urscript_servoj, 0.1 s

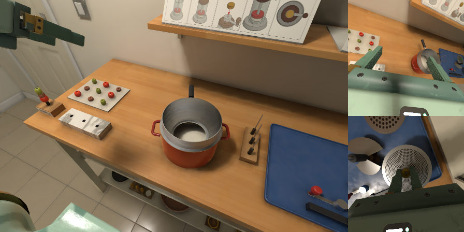R joints 60 87 -67 104 -126 76 15, 432 -513 956, 27 -7 -96, -27 -96 0, 20. L joints -1 68 58 134 -124 111 -5, 371 403 1245, 77 -22 -60, -11 -97 21, 110. Torso joints 356. Base. Camera 133 32 1392, 63 28 -73, 40 -92 0
servoj([1.0534, 1.5232, -1.1770, 1.8185, -2.1936, 1.3207, 0.2613]) # right
rq_move(209) # right
servoj([-0.0119, 1.1855, 1.0149, 2.3347, -2.1691, 1.9297, -0.0953]) # left
rq_move(0) # left
set_torso([0.356])
set_base([0.000, 0.000, 0.0000])

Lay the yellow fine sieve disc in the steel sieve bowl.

servoj([1.1253, 1.5273, -1.1053, 1.8831, -2.2034, 1.4897, 0.1492]) # right
rq_move(255) # right
servoj([-0.0124, 1.1847, 1.0160, 2.3346, -2.1691, 1.9304, -0.0965]) # left
set_base([0.000, 0.000, -0.0001])
